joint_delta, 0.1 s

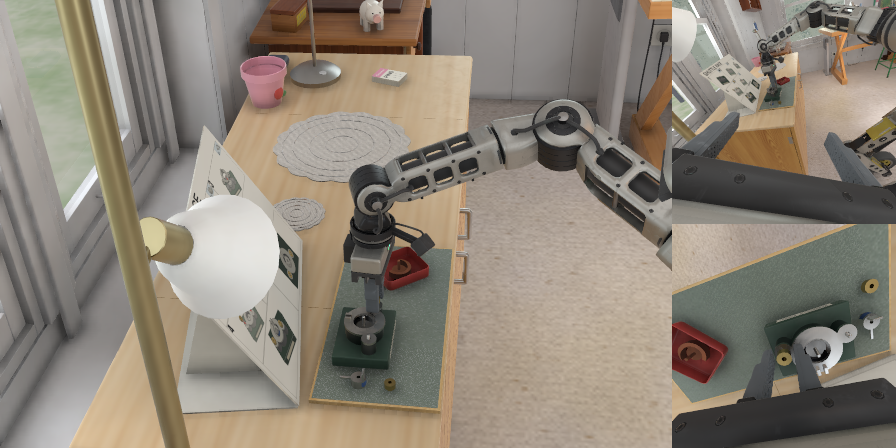R joints -61 132 44 70 -63 75 -157, 522 -395 72, 1 1 -100, 20 98 1, 25. L joints 42 48 -6 99 -56 88 -71, 425 202 253, 5 -96 -27, -90 7 -44, 110. Torso joints 218. Base. Camera 487 714 1015, 7 -81 -58, -100 -4 -5

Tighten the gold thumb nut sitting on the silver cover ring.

R498501500497502502500500 B500500500
